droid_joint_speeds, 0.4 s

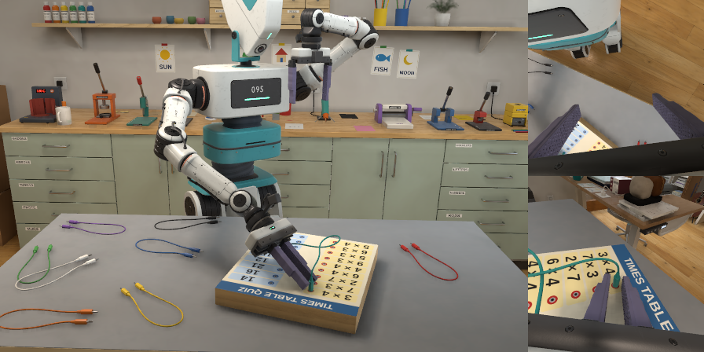R joints 70 31 -95 53 -133 12 43, 781 -240 72, 82 21 -53, 25 -97 0, 21. L joints 140 38 -93 116 -42 98 -100, 277 129 413, 0 0 -100, 0 100 0, 128. Torso joints 376. Base. Camera 1597 -873 660, -81 50 -30, 53 85 1

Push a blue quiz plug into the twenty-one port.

[-0.04, 0.12, 0.13, 0.22, -0.16, 0.12, 0.07, 0.84, 0.00, 0.00, 0.00, 0.00, 0.00, 0.00, 0.00, 0.00, 0.000, 0.000, 0.000, 0.000]
